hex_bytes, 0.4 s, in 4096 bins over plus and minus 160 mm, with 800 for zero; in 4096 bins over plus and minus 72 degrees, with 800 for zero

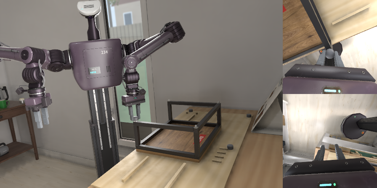R -445 290 957, 0 100 0, 22 0 98, 34. L -67 368 1172, -1 100 0, -86 0 -50, 27. Base. Camera 564, -2 21 98, 100 9 0

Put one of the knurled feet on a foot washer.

800800800800800800B187FF8068028028069D49F6800800800
